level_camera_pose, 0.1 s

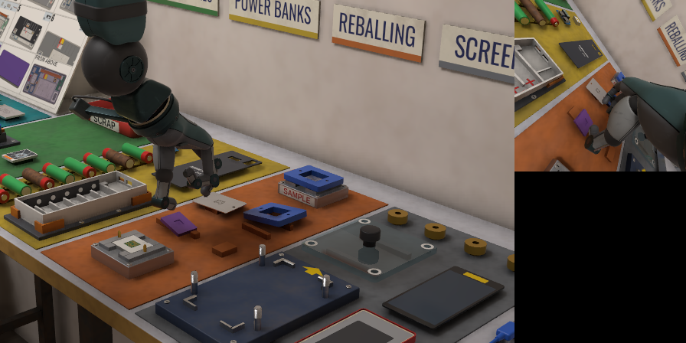R -81 446 1053, 9 99 -8, 64 1 77, 33, tips 15 14 109, 15 80 110, 6 44 74. Base. Camera 480, 1 35 94, 100 -2 0
R480611513509599492564501577033t500500500i500500500m500500500 B500500500

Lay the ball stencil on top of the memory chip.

R485612523508599493564500577032m499500500
